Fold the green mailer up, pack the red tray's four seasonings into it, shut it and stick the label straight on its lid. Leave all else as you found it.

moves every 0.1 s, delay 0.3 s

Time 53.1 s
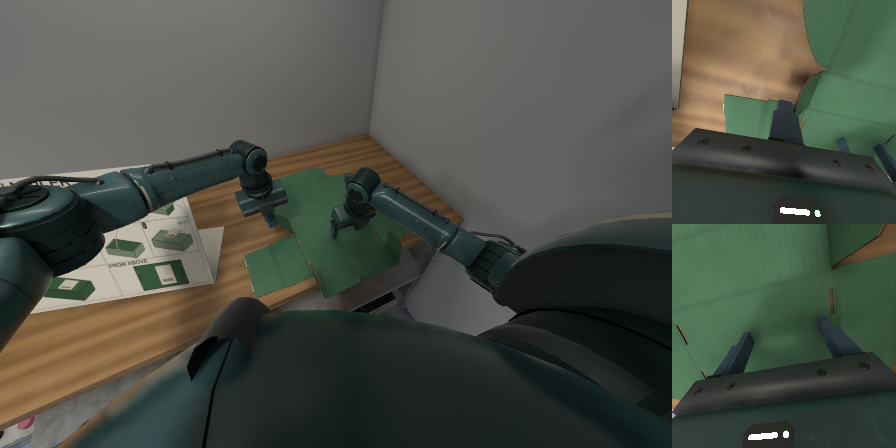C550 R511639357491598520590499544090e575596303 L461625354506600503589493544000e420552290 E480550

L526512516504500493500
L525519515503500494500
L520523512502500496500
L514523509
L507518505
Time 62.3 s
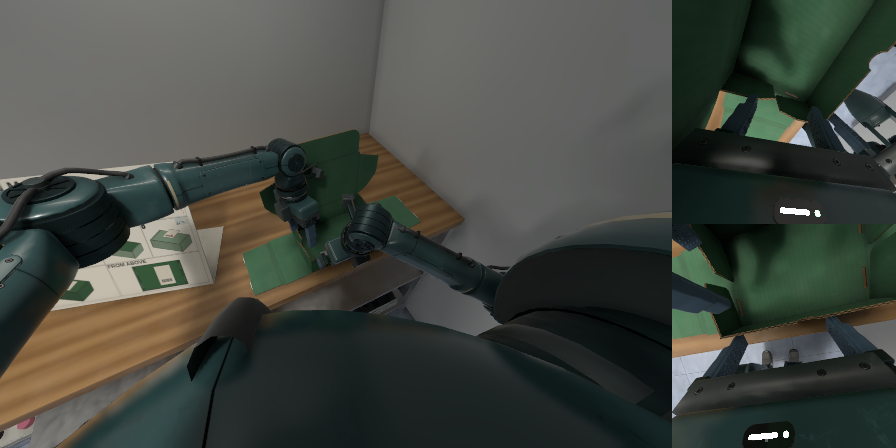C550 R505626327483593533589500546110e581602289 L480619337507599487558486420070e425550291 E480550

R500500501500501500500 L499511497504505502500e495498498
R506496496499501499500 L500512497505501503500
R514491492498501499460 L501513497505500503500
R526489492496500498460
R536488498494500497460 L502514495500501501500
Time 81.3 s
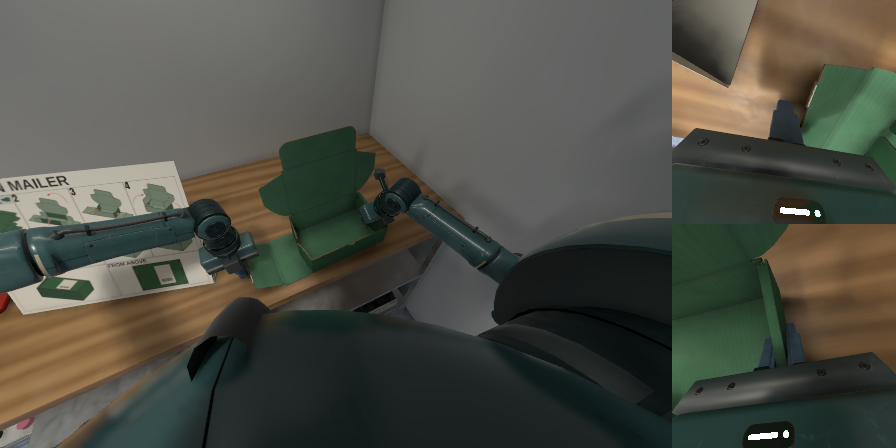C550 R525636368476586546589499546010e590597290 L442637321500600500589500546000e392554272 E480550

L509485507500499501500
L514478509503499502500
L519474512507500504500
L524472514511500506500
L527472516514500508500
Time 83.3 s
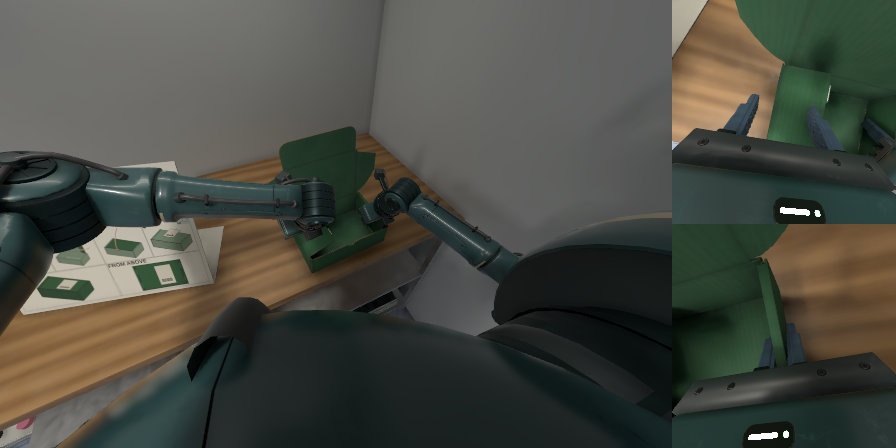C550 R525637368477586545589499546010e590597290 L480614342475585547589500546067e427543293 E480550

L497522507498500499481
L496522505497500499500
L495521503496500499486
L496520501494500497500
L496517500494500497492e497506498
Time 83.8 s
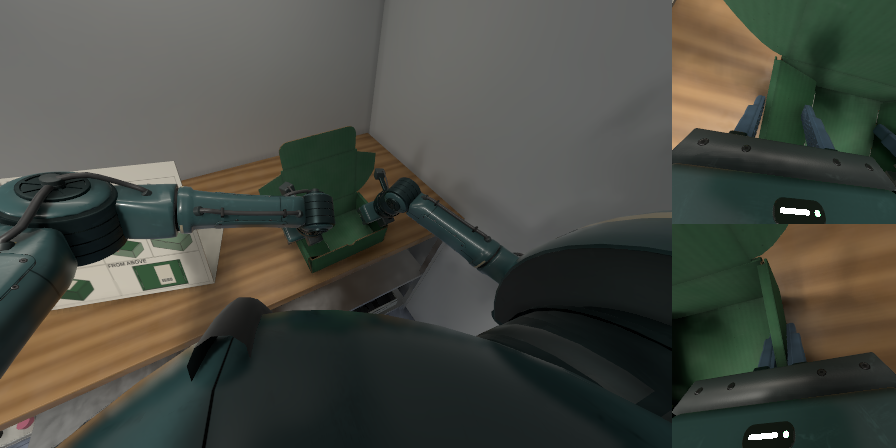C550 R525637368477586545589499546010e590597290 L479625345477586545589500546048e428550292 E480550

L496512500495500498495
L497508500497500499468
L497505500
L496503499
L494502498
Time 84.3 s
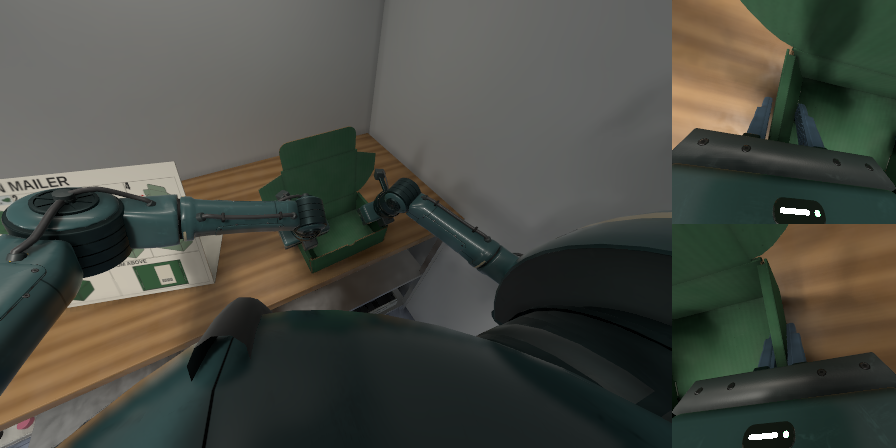C550 R525637368477586545589499546010e590597290 L477632344480590538589500546032e426554291 E480550

L495503499
hold
hold
L500504501501500502497
L501504502502500502500
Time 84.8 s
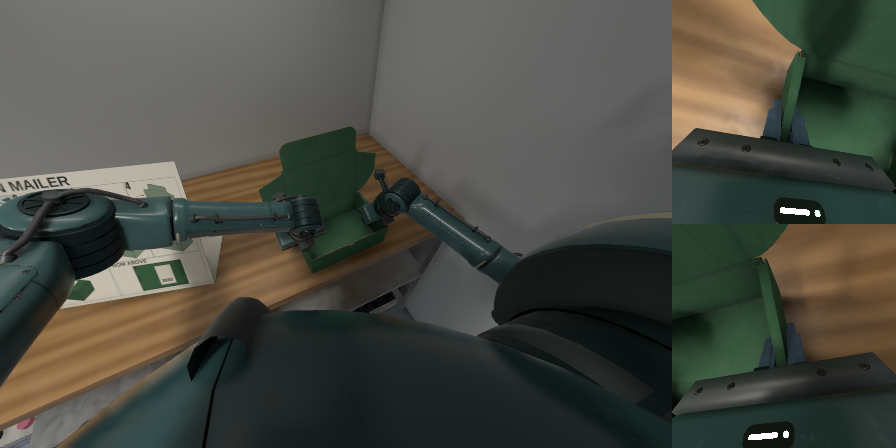C550 R525637368477586545589499546010e590597290 L476632344481590538589499546009e424553291 E480550

L501504502504500503500
L501504502505500503508
L501506502504500503500
L502508501
L502510501501500501500
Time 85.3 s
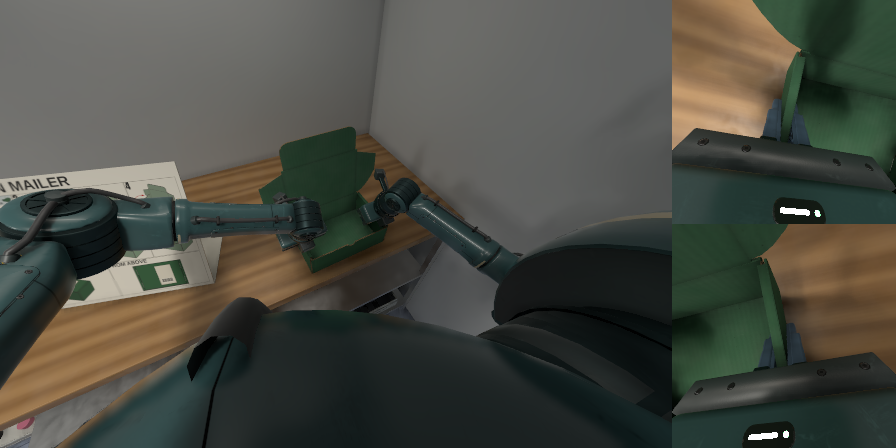C550 R526637368477586545589499546010e590597290 L476632344479588542589499546009e425553291 E480550

L502511500
L502511500501500501500
L502511501
L502511501
L502511501501500501500
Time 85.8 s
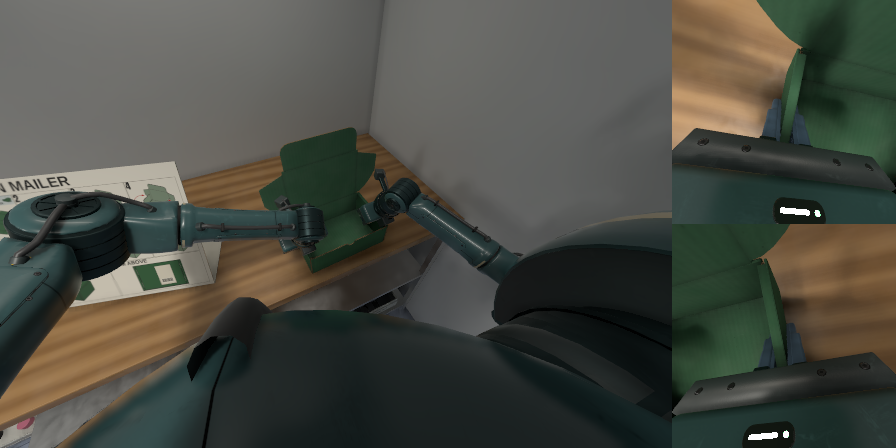C550 R526637368477586545589499546010e590597291 L476634344477586545589500546010e426555291 E480550

L502513501
L502514501
L502515501502500502500
L501517501503500502500
hold
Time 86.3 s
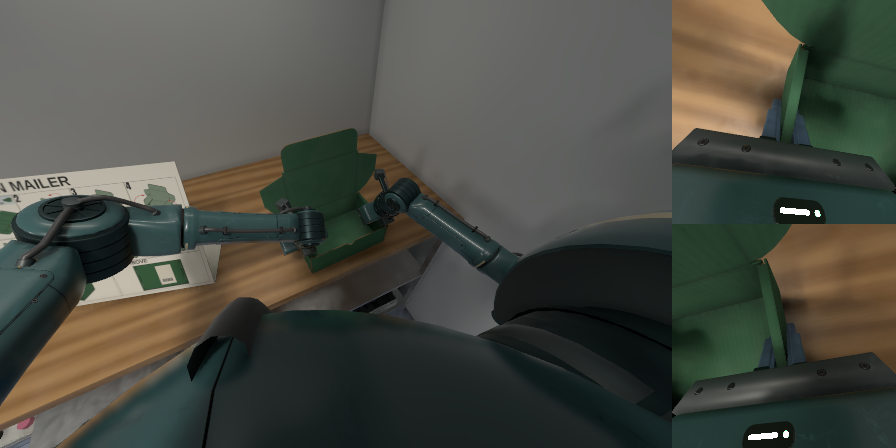C550 R526637368477586545589499546010e590597291 L476635344477587545589500546010e427556291 E480550

hold
hold
hold
hold
R500513500502500502504 L501513501503500502504e507503501
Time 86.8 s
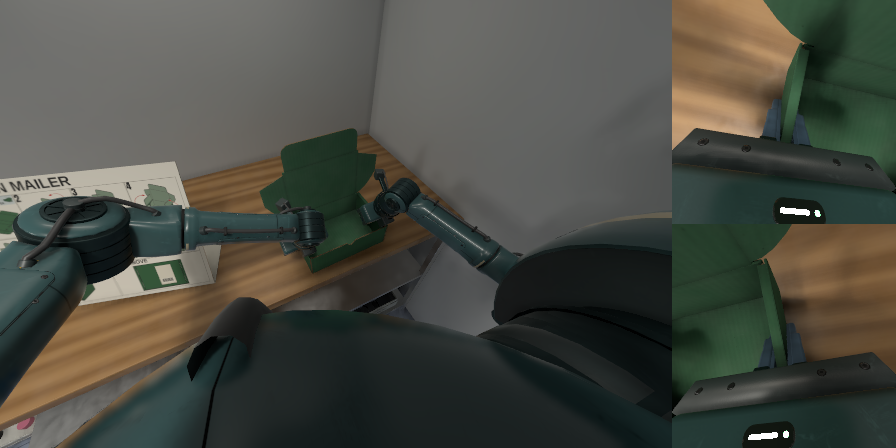C550 R526637368477586545589499546010e590597291 L476635344477586545589500546009e427556291 E480550

R500510501 L501509502
R500506501 L501506502
R499502500 L500502502
R495502497501500501500 L496502498501500501500
R489502493500500500500 L490502494500500500500
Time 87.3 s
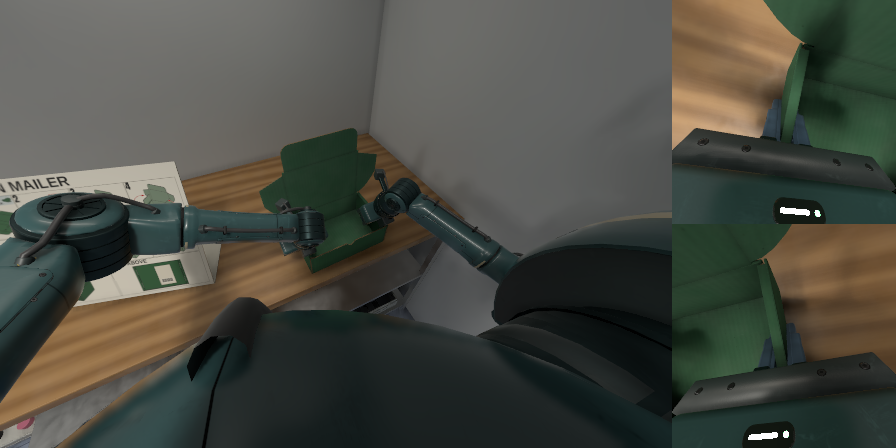C550 R526637368477586545589499546009e590597290 L476635344477586545589500546009e427555291 E480550

R482502489 L483502489
R478501486 L479502486
R476501484 L478502484500499501500
R475501483 L476502483e479493493
R474501483 L475502483
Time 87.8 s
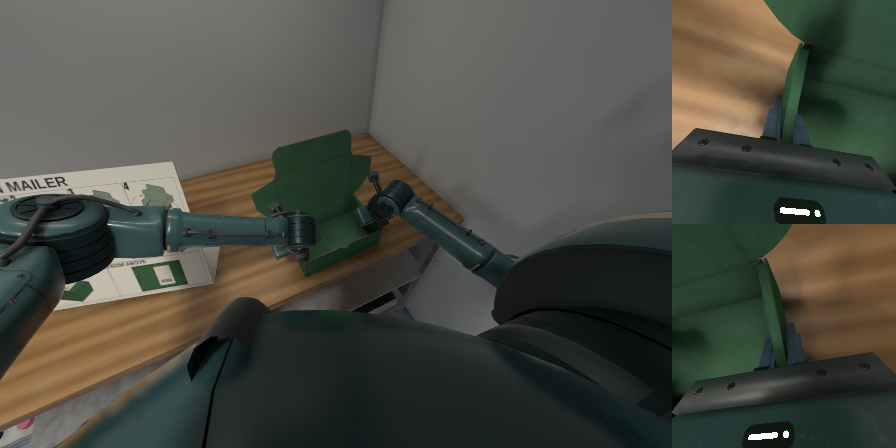C550 R519637363478587545588499547009e586599289 L469635339478587544589499546009e419554288 E480550

R474501483501500501500 L475502483
R475501484 L477502483
R477501486 L479502485
R481501488 L482502487501499501500
R485501491501500502523 L486502490501499501523e489496494
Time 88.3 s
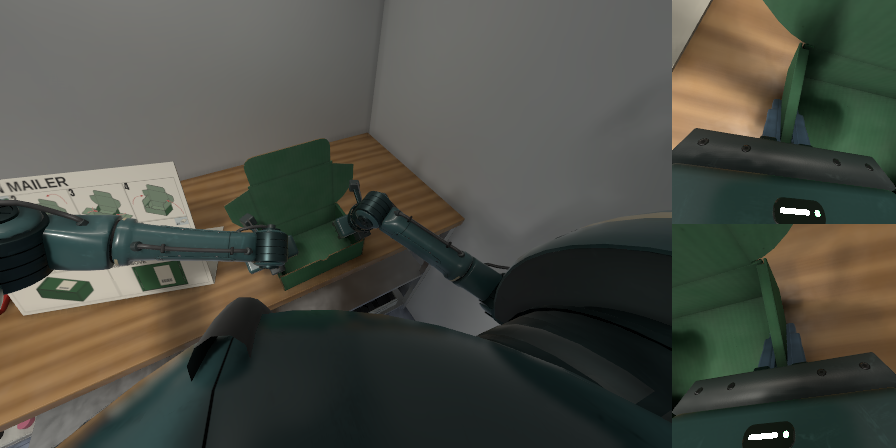C550 R506637354478587544588499547009e578604288 L457635330477587544588500547009e407551283 E480550

R491501495 L492502494
hold
L498503500
hold
hold
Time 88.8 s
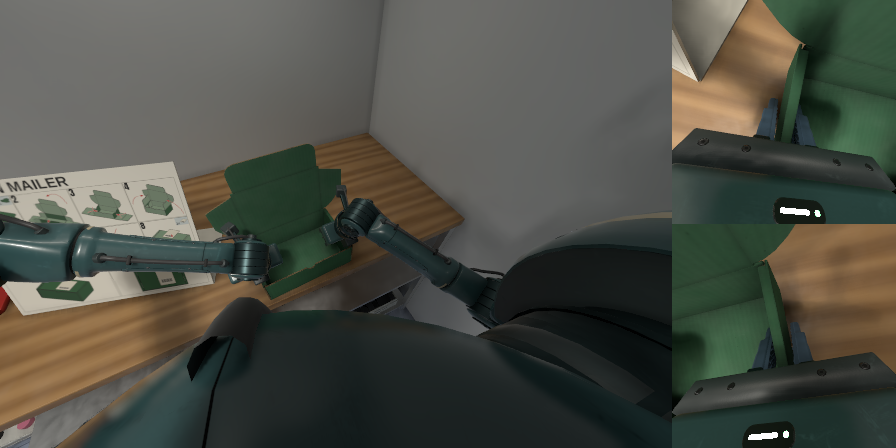C550 R500636350476586544588500548029e574605288 L451634326476587544588500548028e401550280 E480550

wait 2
R499501499 L499501500
R501493496 L501493497
R503483492 L503482493
R506469489501500500500 L507467489
R509461485 L507458485500500499500e492474497
R515460482499501499500 L497457481496501498500e484470490
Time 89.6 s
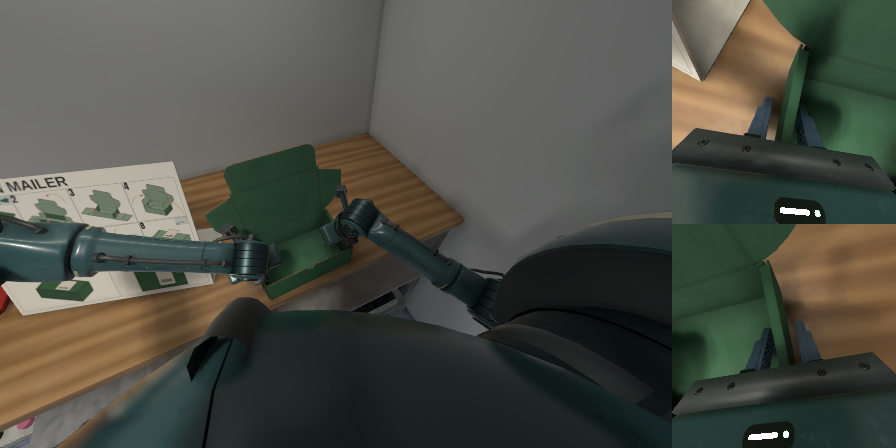C550 R501633348476586545588500547032e575605287 L451631324476586544588500548032e401548280 E480550

R521463480498502499500e505496502 L485461478492501496500e474470479
R527468479497502498500e515493504 L474468475489501495500
R531475480496502498500 L466474474488502494500
R528481484496503498500 L464477475487502493500
R520488487496502498500e514492502 L465479476487501493500
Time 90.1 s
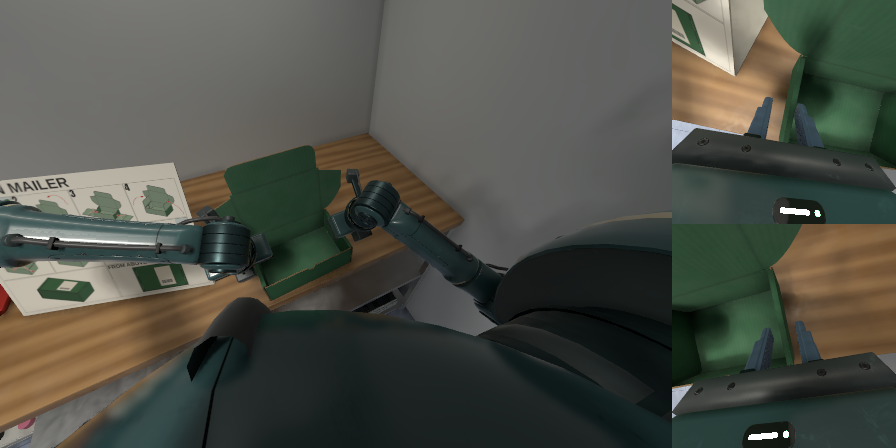C550 R508614340478587544589500546032e580602289 L448611315480590538589500547032e390533271 E480550

R510494493e510493504 L471482481489501494500
L479487486492501496500
L489494493
L497499498498500500500
hold
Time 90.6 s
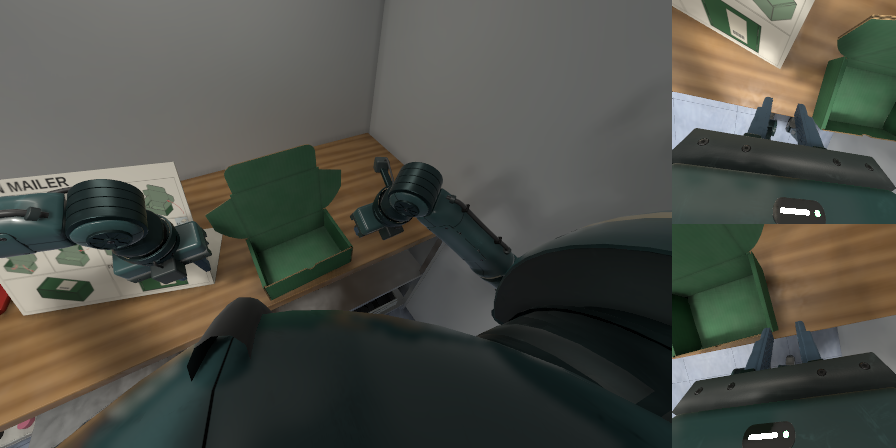C550 R518606333481590540590500543032e587599290 L431600303492598518590499544032e375527249 E480550

L500500500500500500500
hold
R500500500
hold
hold
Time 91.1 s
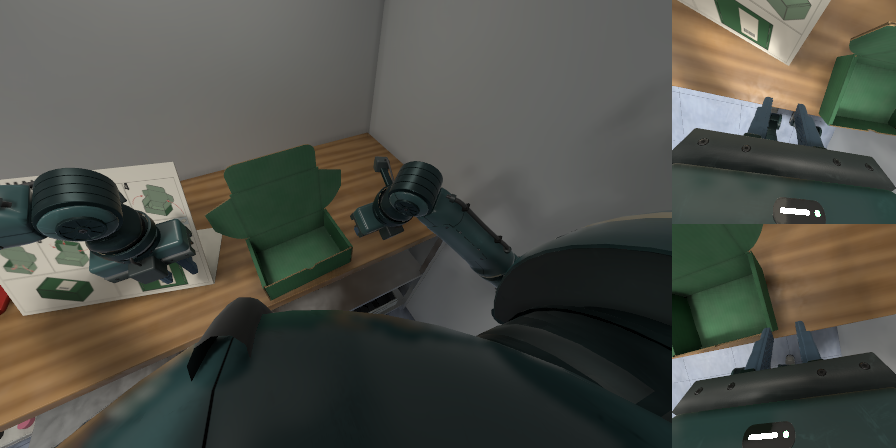C550 R518606333481590539590500543032e586599290 L429599301493599516590500543032e374527248 E480550

hold
R501500500 L499500499
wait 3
E505499
E525495
E556490
E590485
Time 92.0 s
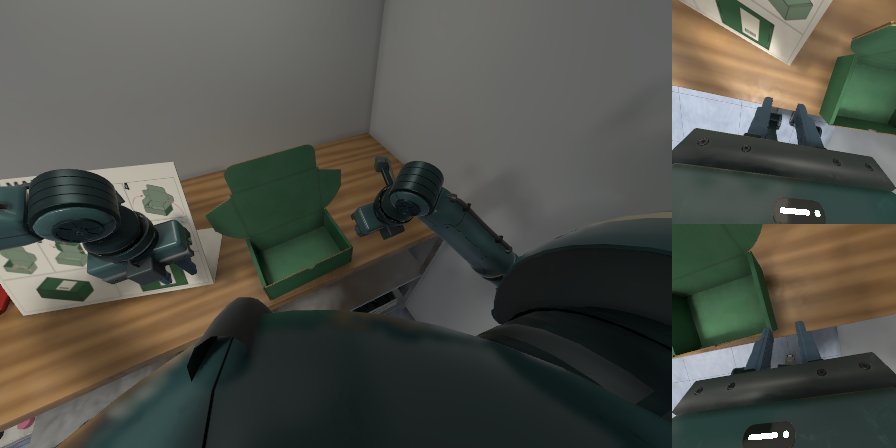C550 R519606333481590539590500543032e587599290 L429599301493598516590500543032e374527248 E480550

E616481
E627479
E622480
E601483
E567489
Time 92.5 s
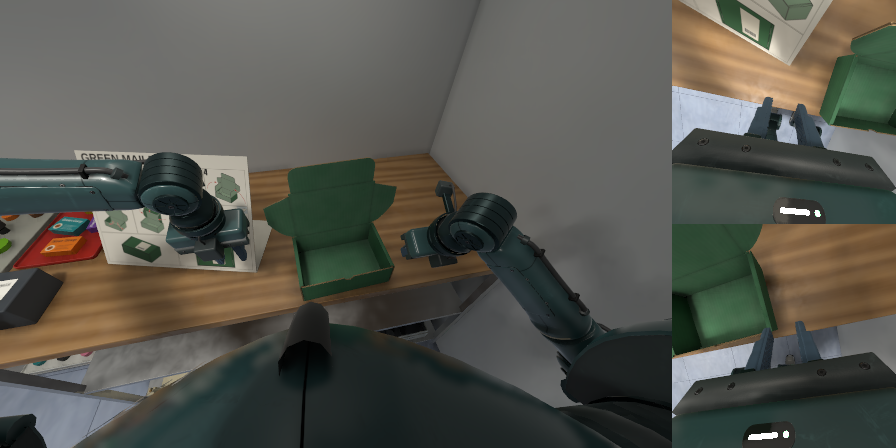C546 R556608317498590544600500505032e603600252 L461600322499598517600500506032e391529294 E503546

hold
hold
hold
hold
hold
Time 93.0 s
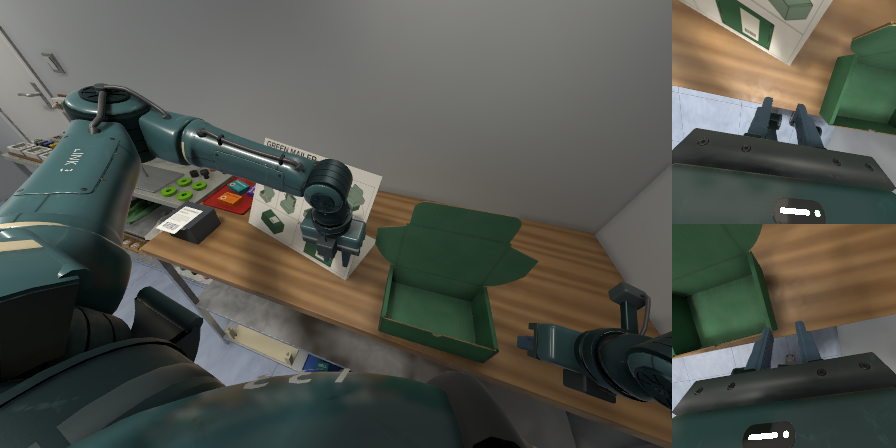C542 R588609285516590540593500463032e602601206 L503602329506598516593500463032e428530333 E527542

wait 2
B500501498
B499505494
R499500500 B497510489
B496514484
B495518479
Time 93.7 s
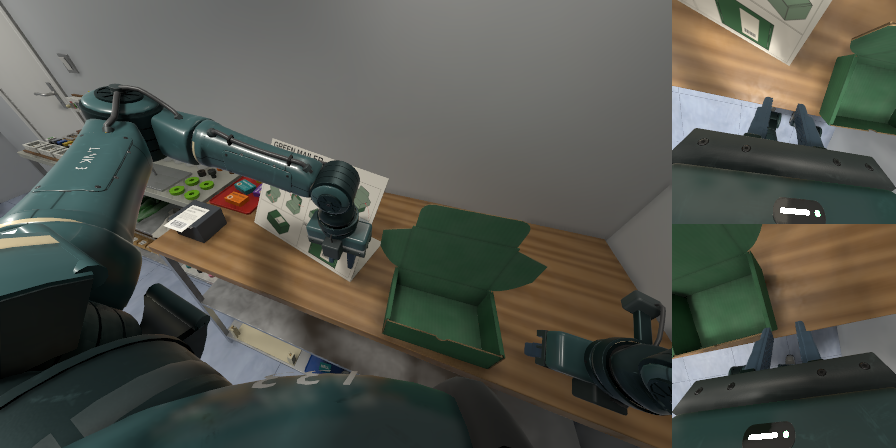C542 R588609284516590540593500462032e602601205 L504602329506598516593500462032e428530334 E528542

B494522475
B493525471
L499500500 B492529467
B492532463
R500500500 B491534460
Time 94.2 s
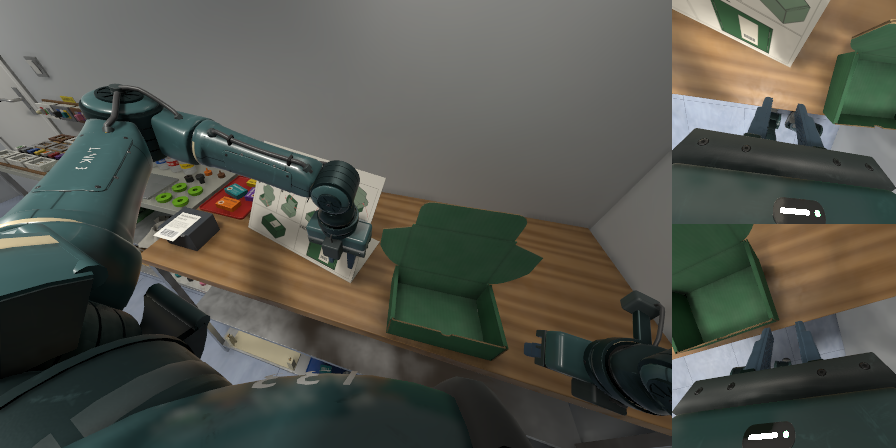C542 R588609284517590540593500462032e602601205 L504602329507598516593500462032e428530334 E528542

B491535458
B491537457
B491538456
B490538456
B490537456
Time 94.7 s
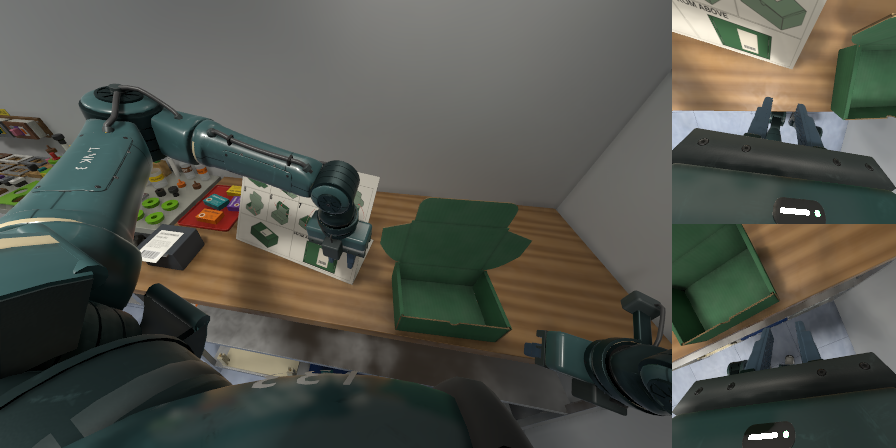C542 R588609284517590540593500462032e602601205 L504602329507598516593500462032e428530334 E528542

B491537457
B491536459
B491534461
B492531463
B493528467
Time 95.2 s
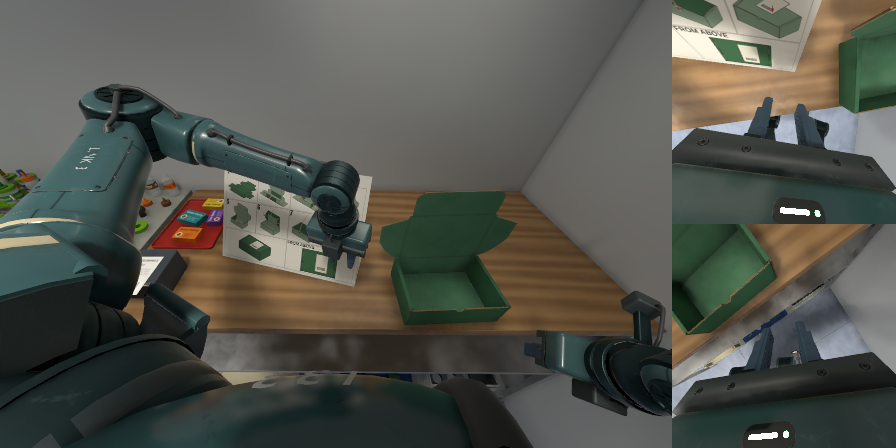C542 R588609284517590540593500462032e604601206 L504602329507598516593500462032e429530332 E528542

B493525471
B494522475
B495518479
B496514484
B498509489
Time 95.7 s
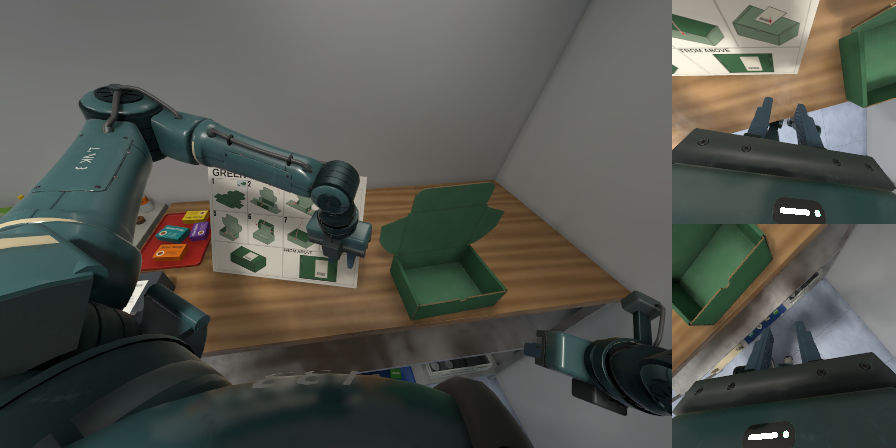C542 R588609284517590540593500462032e602601205 L504602329507598516593500462032e429530334 E528542

B499505494
hold
hold
hold
L489500501499499500540
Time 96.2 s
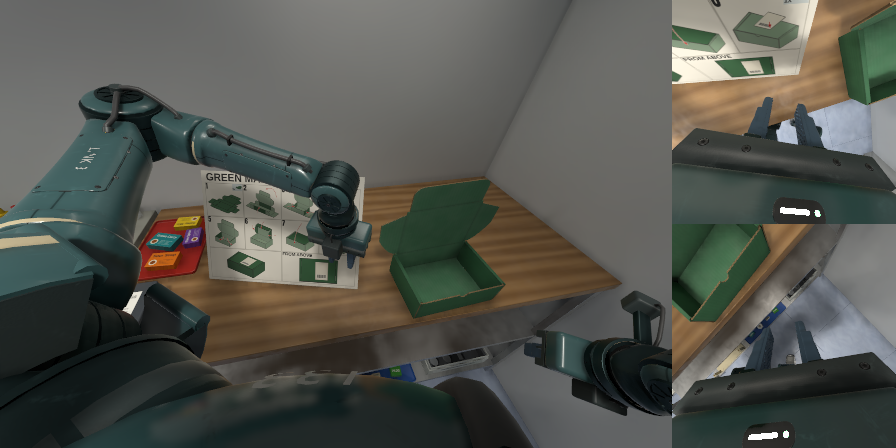C542 R588609284517590540593500462032e602601205 L504602329507598516593500462032e428530334 E528542

L477499502499498500540
L464498504498497501540
L455497505497497501540
L450497505497496501540
L448498505497495501532
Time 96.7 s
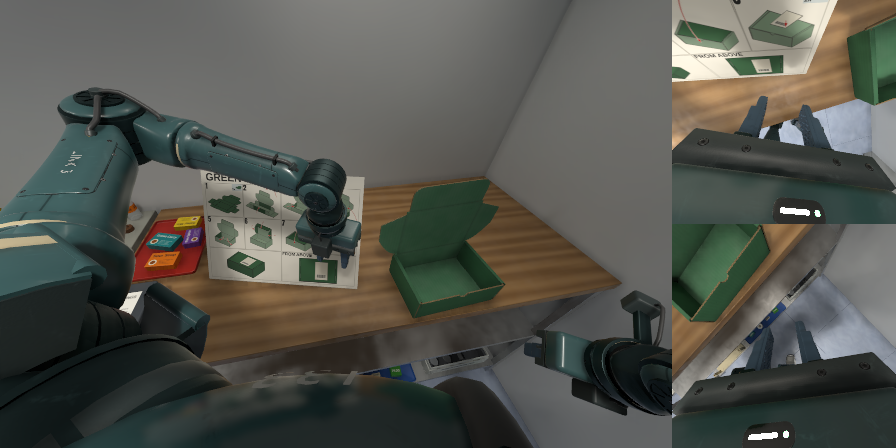C542 R588609284517590540593500462032e602601205 L495601330506599515594500465054e419532330 E528542

L448498505497496501500
L448499505497496501500
L448500505497496502500
L448501505498495502500
L448502505499495501500
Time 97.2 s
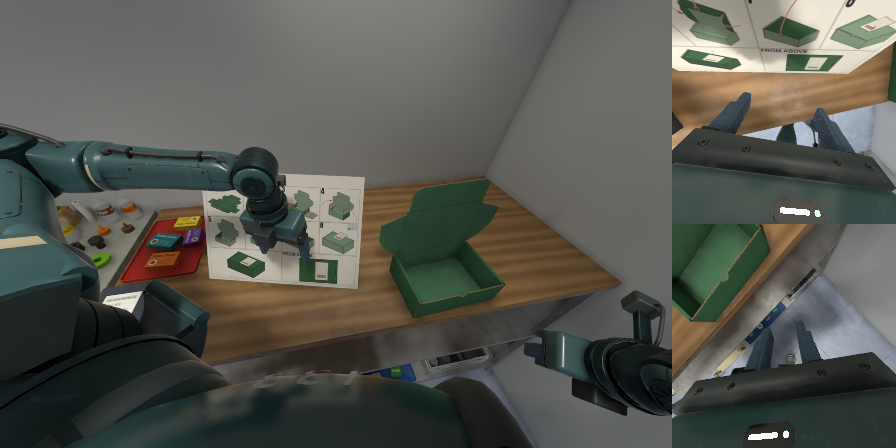C542 R588609284517590540593500462032e602601205 L467600334504599509596499472095e392539310 E528542

L448504505500494501500e479519454
L448505505501494501500
L450506505502494500500
L449507505502494500500
L449508505502494500500e494512463
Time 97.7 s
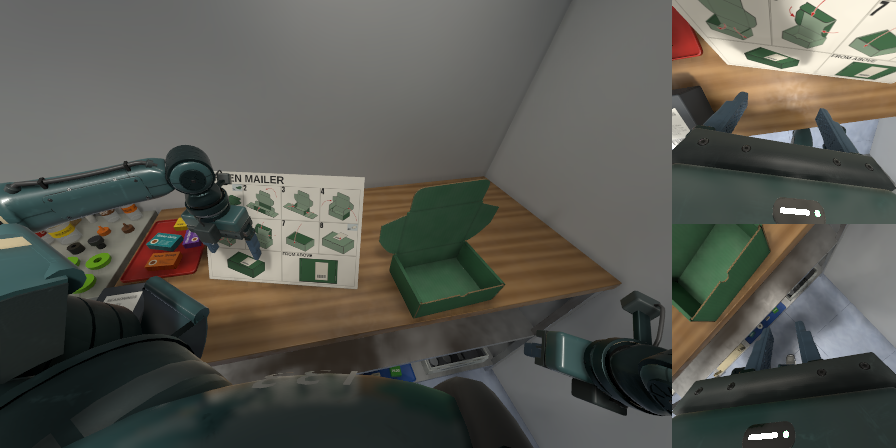C542 R588609284517590540593500462032e602601205 L439601337502600508598500482095e379548285 E528542

L449508505502493501500e497513468
L449508506502493501500
L449508507503493500500
L449509508503493500500
L450508512503494500500e501506491
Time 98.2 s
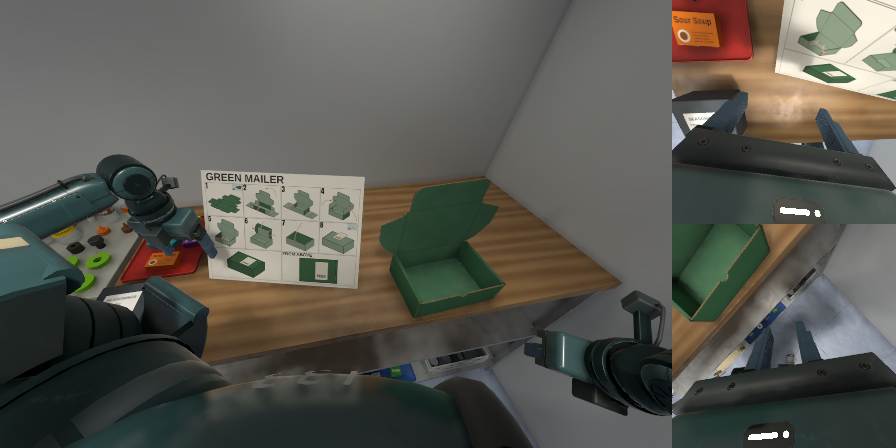C542 R588609284517590540593500462032e602601205 L411605340501599512600500494095e376554266 E528542

L451508516503494501500
L454508522505495501500
L458509526505495501500
L465516527505496501500e501502517
L473524524504497501500e502504517
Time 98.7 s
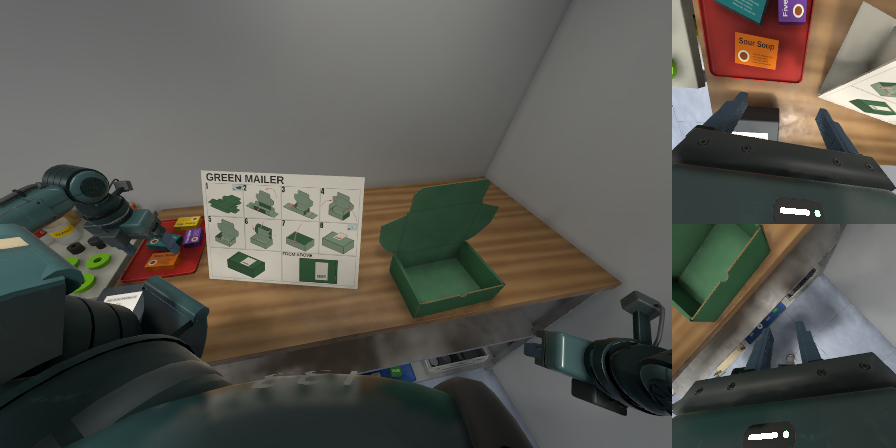C542 R588609284517590540593500462032e602601205 L384610348499598519600500505095e376556262 E528542

L485527515503498501500e502504512
L496524505
L501515501
hold
hold
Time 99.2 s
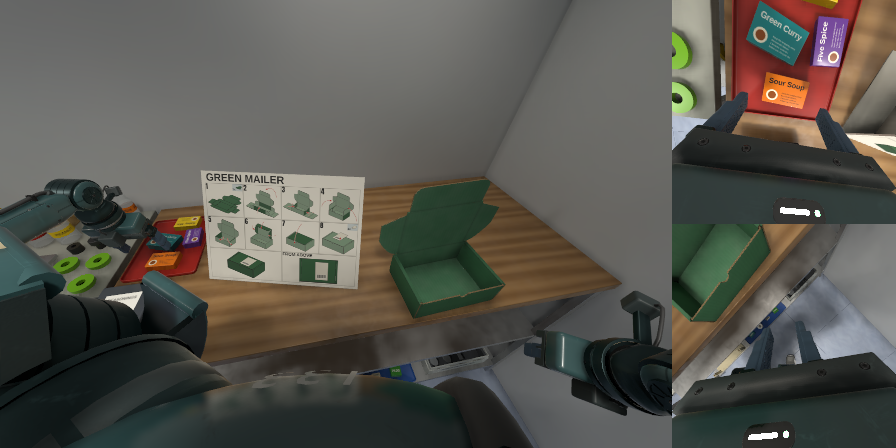C542 R588609284517590540593500462032e602601205 L372622357497597524599500510095e376557269 E528542

hold
hold
L500507503500500500503
L500514506
L500517508
L500518507
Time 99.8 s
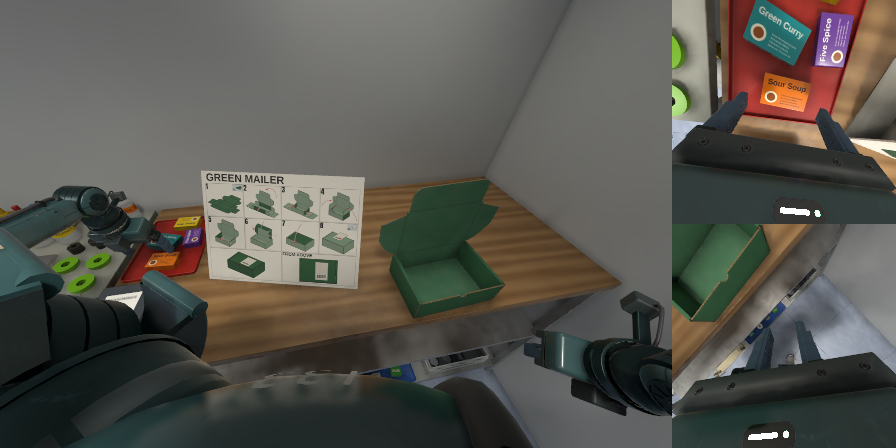C542 R588609284517590540593500462032e602601205 L372623357497597524599500510095e377557270 E528542

L500518505
L500517502
L500515501
L500513500
L500508500
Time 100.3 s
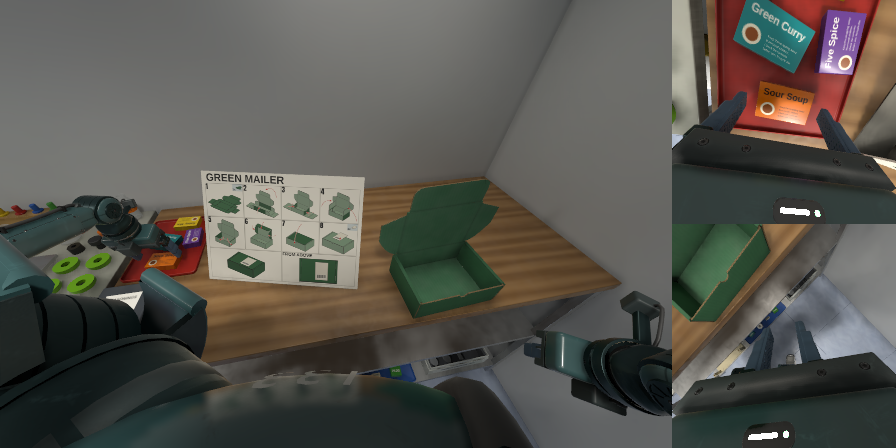C542 R588609284517590540593500462032e602601205 L372633361497597524599500510098e377556276 E528542

hold
hold
L501500499500501500497
hold
L500500500
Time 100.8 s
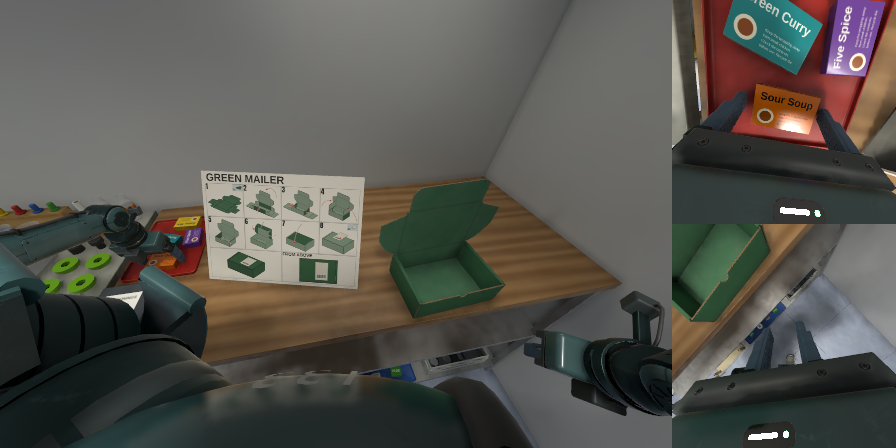C542 R588609284517590540593500462032e602601205 L372637361497597524599500510098e378556278 E528542

L499500500500500500497
hold
L500500500500499500497
hold
L500500500500500500497
